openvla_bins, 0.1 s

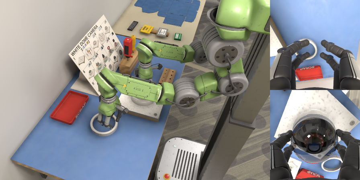R 47 -18 1301, -1 69 72, 29 69 -66, 102, tips 19 -60 147, 18 57 147, -18 58 147, -18 -60 147. L -105 135 1073, -2 69 73, -56 60 -58, 27, tips 19 22 147, 18 -22 146, -18 -21 146, -18 22 147. Base. Camera 1042, 2 -69 -72

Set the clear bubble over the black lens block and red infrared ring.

128 129 129 128 128 128 175 128 128 128 128 128 128 128 128 128 128 128 128 128 128 128 128 128 128 56 128 128 128 128 128 128 128 128 128 128 128 128 128 128 128
